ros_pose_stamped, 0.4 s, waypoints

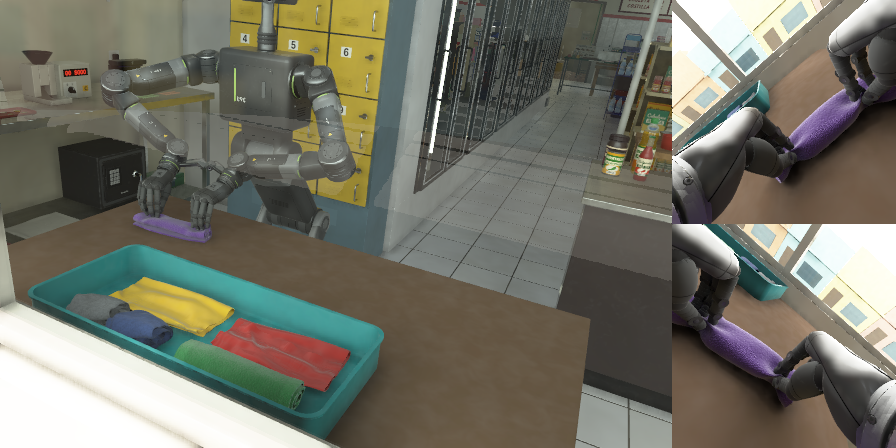R 460 -61 833, 34 11 -94, 91 20 35, 0, tips 16 34 125, 22 49 125, 8 50 125, -13 48 122, -28 49 110. L 449 84 833, 35 -7 -94, -93 8 -35, 2, tips 18 -33 125, 22 -50 126, 1 -50 126, -13 -48 122, -27 -49 109. Base. Camera 1576 1057 1463, -84 -39 -38, -46 89 9
right_pose: {position: {x: 0.4600, y: -0.0610, z: 0.8327}, orientation: {x: 0.612, y: 0.770, z: 0.151, w: 0.098}}
right_gripper: {position: 0.0001}
right_thumb: {thumb_x: 0.0157, thumb_y: 0.0339, thumb_z: 0.1249}
right_index: {index_x: 0.0218, index_y: 0.0486, index_z: 0.1251}
right_middle: {middle_x: 0.0083, middle_y: 0.0495, middle_z: 0.1251}
right_ring: {ring_x: -0.0127, ring_y: 0.0475, ring_z: 0.1217}
right_little: {little_x: -0.0280, little_y: 0.0494, little_z: 0.1096}
left_pose: {position: {x: 0.4488, y: 0.0836, z: 0.8332}, orientation: {x: -0.664, y: 0.726, z: -0.143, w: 0.107}}
left_gripper: {position: 0.0019}
left_thumb: {thumb_x: 0.0182, thumb_y: -0.0332, thumb_z: 0.1248}
left_index: {index_x: 0.0216, index_y: -0.0503, index_z: 0.1257}
left_middle: {middle_x: 0.0014, middle_y: -0.0499, middle_z: 0.1260}
left_ring: {ring_x: -0.0129, ring_y: -0.0482, ring_z: 0.1217}
left_little: {little_x: -0.0271, little_y: -0.0489, little_z: 0.1095}
base: {forward: 0.0000, left: 0.0000, turn_left: 0.000}

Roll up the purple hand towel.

right_pose: {position: {x: 0.4463, y: -0.0628, z: 0.8416}, orientation: {x: 0.621, y: 0.776, z: 0.100, w: 0.044}}
right_gripper: {position: 0.0000}
right_thumb: {thumb_x: 0.0196, thumb_y: 0.0719, thumb_z: 0.1062}
right_index: {index_x: 0.0186, index_y: 0.0286, index_z: 0.1154}
right_middle: {middle_x: 0.0052, middle_y: 0.0393, middle_z: 0.1199}
right_ring: {ring_x: -0.0125, ring_y: 0.0470, ring_z: 0.1217}
right_little: {little_x: -0.0279, little_y: 0.0494, little_z: 0.1096}
left_pose: {position: {x: 0.4332, y: 0.0842, z: 0.8415}, orientation: {x: -0.675, y: 0.730, z: -0.097, w: 0.049}}
left_gripper: {position: 0.0000}
left_thumb: {thumb_x: 0.0202, thumb_y: -0.0720, thumb_z: 0.1057}
left_index: {index_x: 0.0182, index_y: -0.0277, index_z: 0.1144}
left_middle: {middle_x: 0.0047, middle_y: -0.0387, middle_z: 0.1199}
left_ring: {ring_x: -0.0127, ring_y: -0.0472, ring_z: 0.1213}
left_little: {little_x: -0.0274, little_y: -0.0493, little_z: 0.1094}
